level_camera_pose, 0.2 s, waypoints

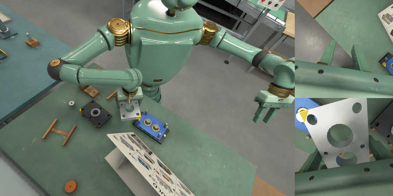R 0 663 386, 0 100 1, -98 0 -21, 96. L 540 486 258, 2 89 -46, -100 0 -2, 37. Base. Camera 798, 12 83 55, 99 -14 0
R500666347500600501402500479096 L635622314502589454400500498037 B500500500

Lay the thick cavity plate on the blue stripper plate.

R510666343500600500410500457086 L635622315501589454400500498037
